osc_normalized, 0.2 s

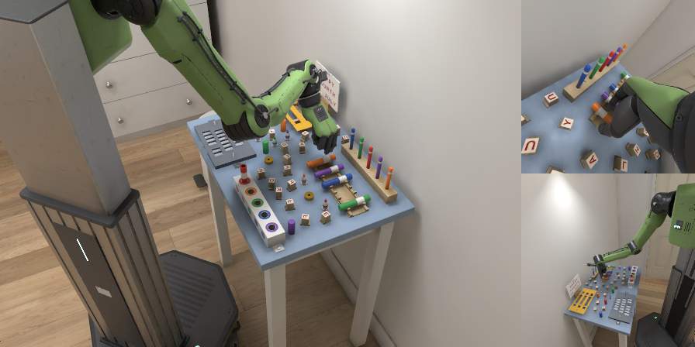R 379 -436 59, 5 10 -99, -51 -85 -11, 17, tips 15 24 125, 15 69 125, 7 43 74, -10 40 66. Base. Camera -619 -710 927, 66 31 -69, 39 -92 -4

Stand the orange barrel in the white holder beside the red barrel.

[0.004, -0.142, -0.034, 0.060, 0.197, -0.227, 0.64, 0.000, 0.000, 0.000, 0.000, 0.000, 0.000, 0.000, 0.000, 0.000, 0.000, 0.000, 0.000, 0.000, 0.000, 0.000]
